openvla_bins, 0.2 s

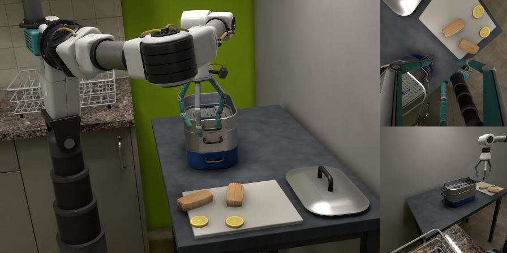R 34 2 1357, 6 93 37, -92 20 -34, 76, tips 0 -46 199, 37 21 199, -38 22 199. Base. Camera 1527, -7 -93 -37

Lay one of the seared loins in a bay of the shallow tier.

124 160 111 129 147 135 117 128 129 128 128 128 128 128 128 128 128 128 128
